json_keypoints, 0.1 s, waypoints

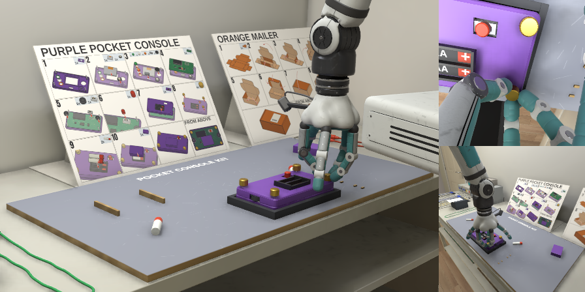R 386 102 60, 0 0 -100, -45 -89 1, 12, tips 0 -13 146, 101 -33 138, 9 11 147, -8 11 147, -101 -33 138. Base. Camera -617 859 424, 86 -45 -25, -46 -89 2
{"arm": {"points": [386.9, 102.4, 179.9, 393.6, 116.3, 59.9, 379.1, 87.7, 60.0], "thumb": [0.0, -13.4, 146.4], "index": [101.2, -32.8, 138.0], "middle": [9.3, 11.2, 146.9], "ring": [-8.5, 11.4, 146.8], "little": [-101.3, -32.9, 137.9]}, "base": [0.0, 0.0, 0.000]}

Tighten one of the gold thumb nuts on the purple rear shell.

{"arm": {"points": [386.6, 102.0, 179.6, 394.7, 108.1, 59.7, 378.9, 95.9, 59.6], "thumb": [0.0, -9.7, 145.4], "index": [102.0, -32.8, 138.1], "middle": [5.7, 9.9, 145.6], "ring": [-8.4, 7.5, 144.6], "little": [-102.1, -32.8, 138.0]}, "base": [0.3, -0.1, 0.000]}
